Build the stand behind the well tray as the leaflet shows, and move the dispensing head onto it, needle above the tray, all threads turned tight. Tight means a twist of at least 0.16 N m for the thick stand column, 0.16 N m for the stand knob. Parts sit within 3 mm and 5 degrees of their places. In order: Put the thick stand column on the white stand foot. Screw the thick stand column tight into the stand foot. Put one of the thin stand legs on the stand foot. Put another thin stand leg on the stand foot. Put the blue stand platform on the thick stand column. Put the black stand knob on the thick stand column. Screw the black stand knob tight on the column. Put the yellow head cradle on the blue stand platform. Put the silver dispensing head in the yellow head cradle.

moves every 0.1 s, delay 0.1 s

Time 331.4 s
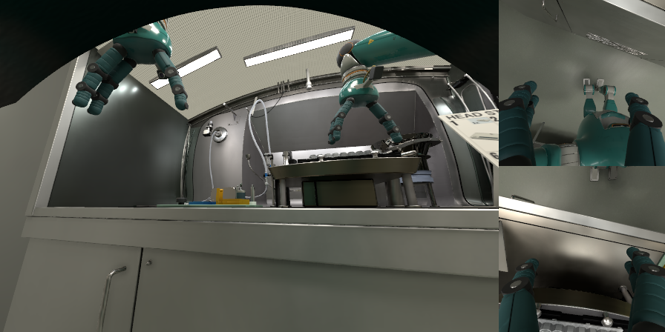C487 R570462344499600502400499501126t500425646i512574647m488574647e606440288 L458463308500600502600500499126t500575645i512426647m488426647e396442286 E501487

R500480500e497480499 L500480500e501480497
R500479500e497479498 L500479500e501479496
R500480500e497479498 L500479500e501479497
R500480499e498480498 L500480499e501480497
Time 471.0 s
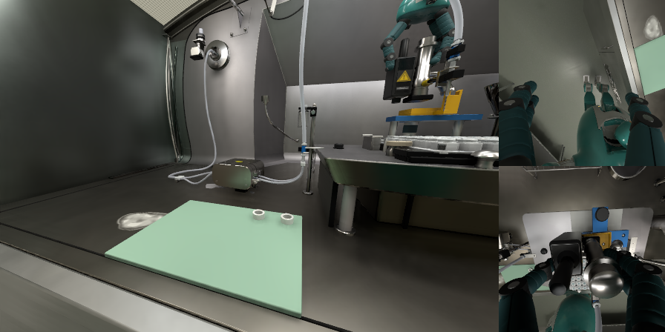C513 R602462360501600501596499472065t500455646i512539647m488536647e611430291 L419463244499600501571500571126t500575645i512426647m488426647e403440178 E455512

R517499493
R511498496
hold
hold
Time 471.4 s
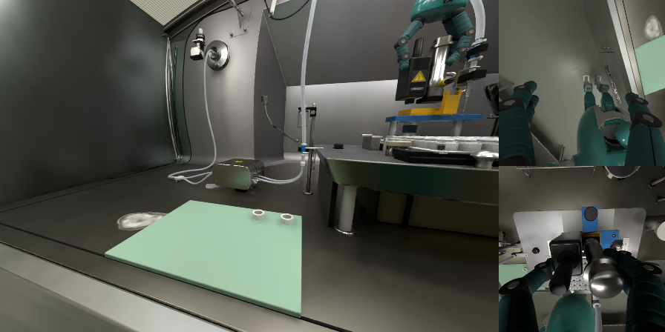C513 R608463358501600501596499473065t500455646i512539647m488536647e613430288 L419463244499600501571500571126t500575645i512426647m488426647e403440178 E455512

hold
R500497499500500501500
hold
hold
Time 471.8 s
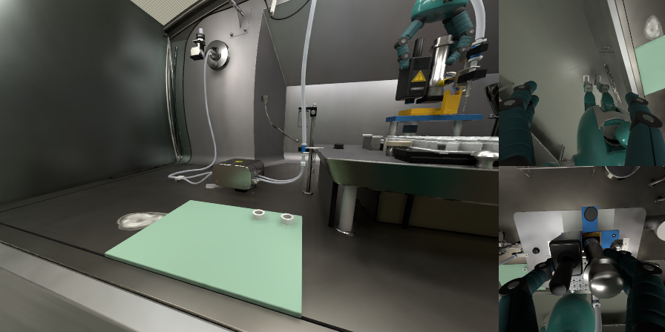C513 R608463358501600501596499472065t500455646i512539647m488536647e613430288 L419463244499600501571500571126t500575645i512426647m488426647e403440178 E455512

R499497499
hold
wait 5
R499497498
hold
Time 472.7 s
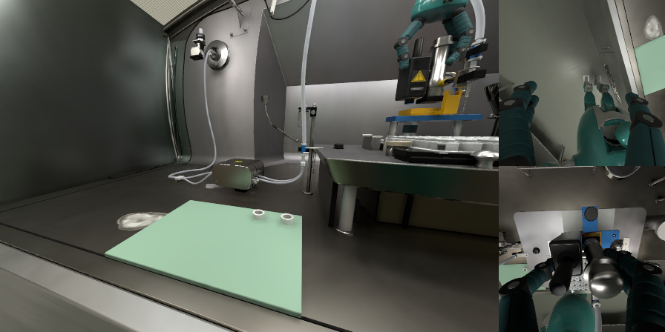C513 R608463358501600501596499472065t500455646i512539647m488536647e613430288 L419463244499600501571500571126t500575645i512426647m488426647e403440178 E455512

hold
R500496499
hold
hold
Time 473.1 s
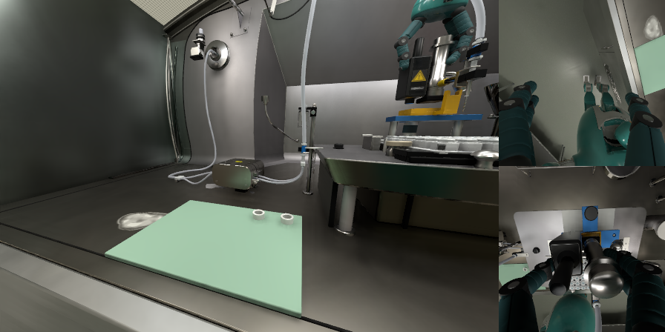C513 R607463358501600501596500472065t500455646i512539647m488536647e613430288 L419463244499600501571500571126t500575645i512426647m488426647e403440178 E455512

R502501498501498501500
R504505496502498501500
R503506496502498501500
R502505497
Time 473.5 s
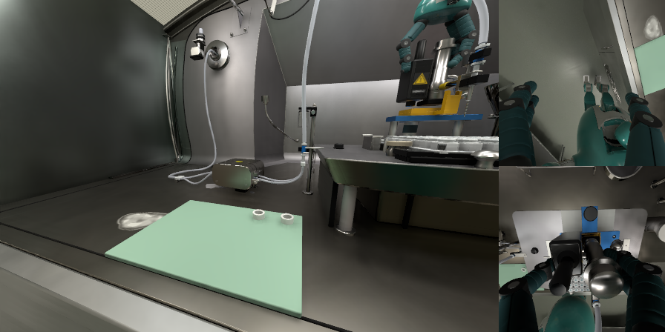C513 R609465358500600503597501474065t500455646i512539647m488536647e615430285 L419463244499600501571500571126t500575645i512426647m488426647e403440178 E455512

R500505499
R499505499500500501500
R500502499500502501500
R500499500500503501500
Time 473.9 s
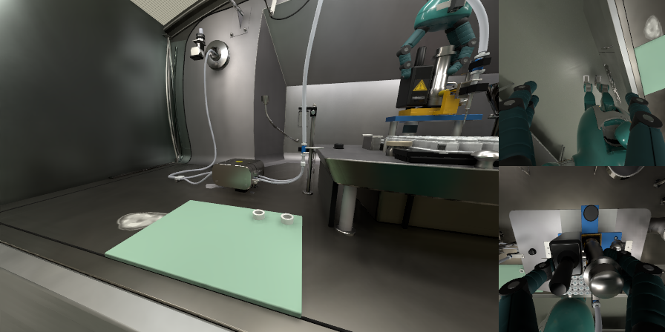C513 R609468357500600503596501473065t500455646i512539647m488536647e616430284 L419463244499600501571500571126t500575645i512426647m488426647e403440178 E455512

R500498500500504501500
R500499500500504500500
hold
hold
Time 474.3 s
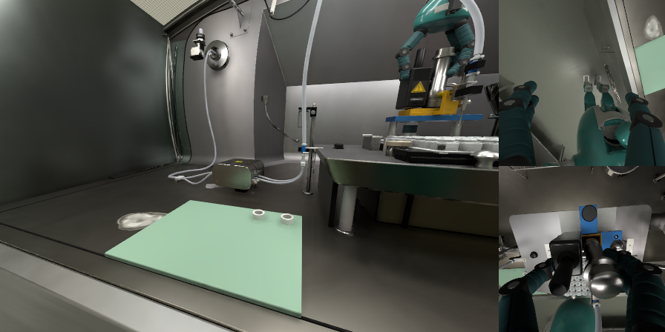C513 R609469358500600503595501468065t500455646i512539647m488536647e616430284 L419463244499600501571500571126t500575645i512426647m488426647e403440178 E455512

hold
hold
R500500499500500500500t500525496i500478496m500482496
Rt500508499i500493499m500494499
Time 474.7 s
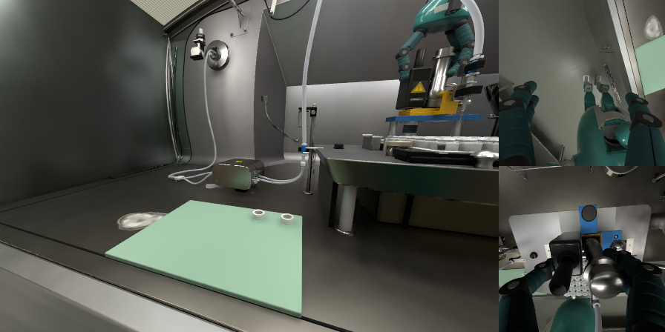C513 R609469358500600503595501468065t500455646i512539647m488536646e616430284 L419463244499600501571500571126t500575645i512426647m488426647e403440178 E455512

Rt500499500i500501500m500501500
R501499500500500501500t500498500i500502500m500502500
Rt500498500i500503500m500504500
Rt500497500i500504500m500504500
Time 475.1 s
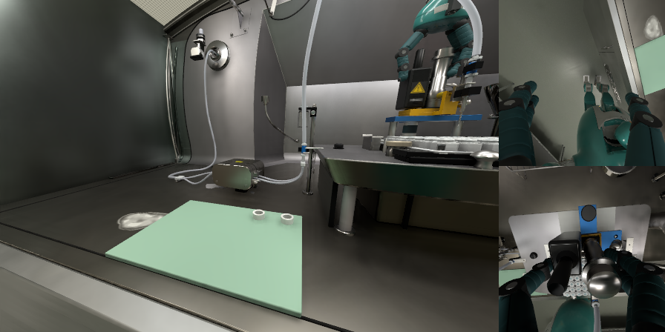C513 R609469358500600503595501468071t500451646i512541647m488538647e616430284 L419463244499600501571500571126t500575645i512426647m488426647e403440178 E455512

Rt500489500i500513500m500518500
Rt500483500i500520500m500524500
Rt500487500i500519500m500521500
hold
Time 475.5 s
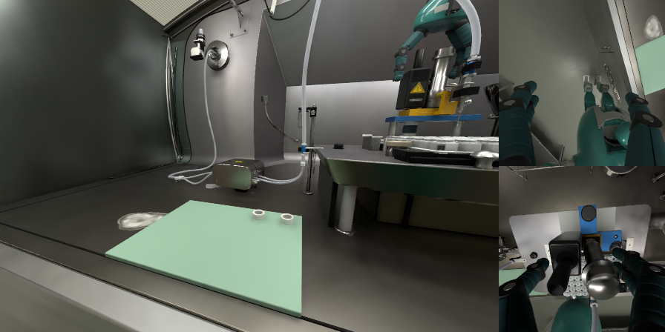C513 R609469358500600503595501468101t500438646i512556647m488557647e616430284 L419463244499600501571500571126t500575645i512426647m488426647e403440178 E455512

hold
hold
hold
hold
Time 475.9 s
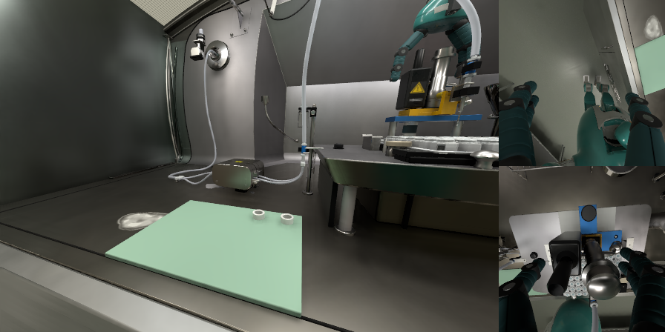C513 R609469358500600503595501468112t500435646i512564647m488564647e616430284 L419463244499600501571500571126t500575645i512426647m488426647e403440178 E455512

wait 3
R500499500
hold
hold
R500499500
hold
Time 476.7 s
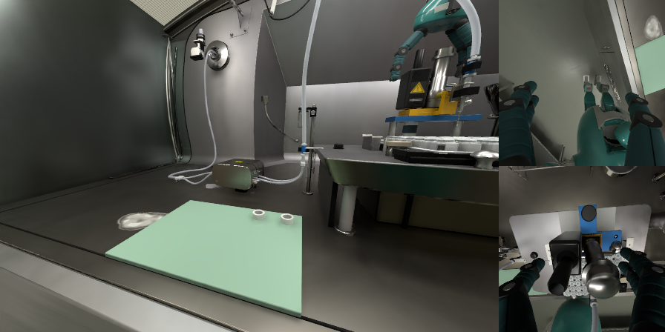C513 R609468358500600503595501468112t500435646i512564647m488564647e616430284 L419463244499600501571500571126t500575645i512426647m488426647e403440178 E455512

R500497500501500500500
R500487499504500500500
R500476499507500499500
R500468499509500499500
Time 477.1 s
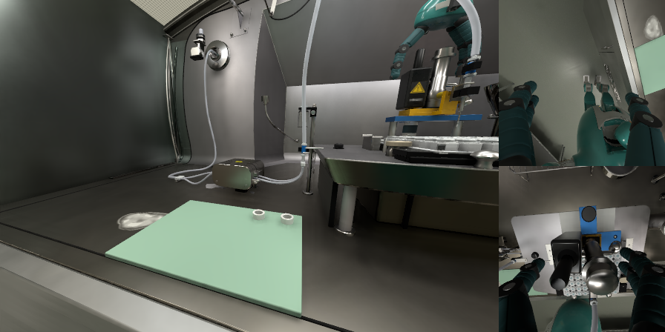C513 R609466358500600505595502468112t500435646i512564647m488564647e616429283 L419463244499600501571500571126t500575645i512426647m488426647e403440178 E455512

R500464499509500499500
R502458498511500499500
R504456497511500499500
R506460497510500499500
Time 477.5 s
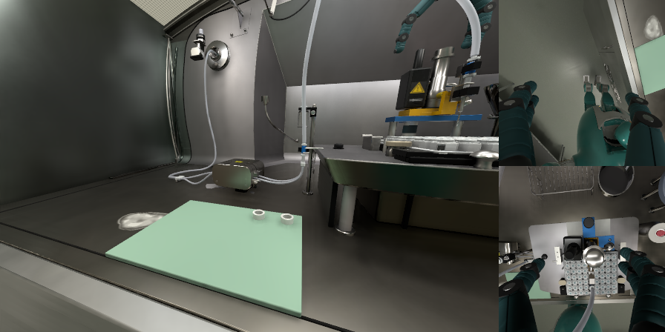C513 R610448357501598522595506469112t500435646i512564647m488564647e614425278 L419463244499600501571500571126t500575645i512426647m488426647e403440178 E455512

R505469498507500499500
R503483499504500499500
R501495500
hold
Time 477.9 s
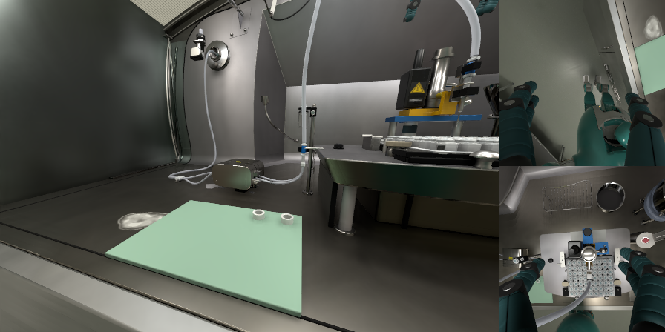C513 R611437357503595530595507469112t500435646i512564647m488564647e612423277 L419463244499600501571500571126t500575645i512426647m488426647e403440179 E455512

hold
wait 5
R500501501
hold
hold
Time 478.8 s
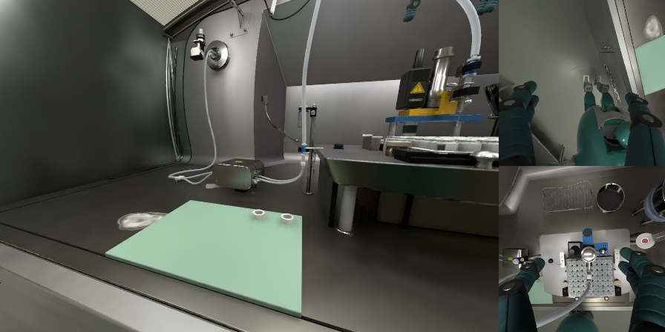C513 R611437357503595530595507469112t500435646i512564647m488564647e612423277 L419463244499600501571500571126t500575645i512426647m488426647e403440178 E455512

hold
hold
hold
hold
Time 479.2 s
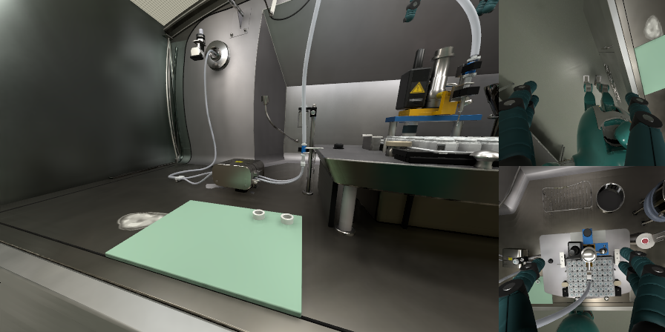C513 R611437357503595530595507469112t500435646i512564647m488564647e612423277 L419463244499600501571500571126t500575645i512426647m488426647e403440178 E455512

hold
hold
hold
hold
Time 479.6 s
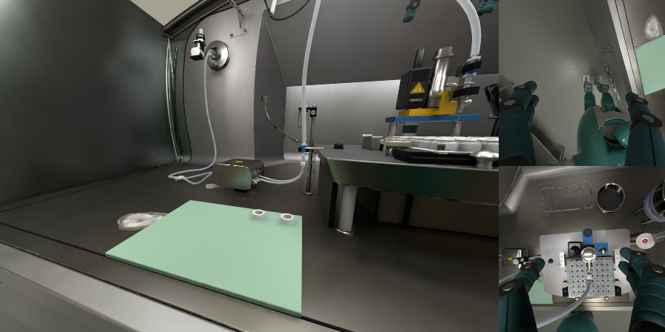C513 R611437357503595530595507469112t500435646i512564647m488564647e612423277 L419463244499600501571500571126t500575645i512426647m488426647e403440178 E455512

done
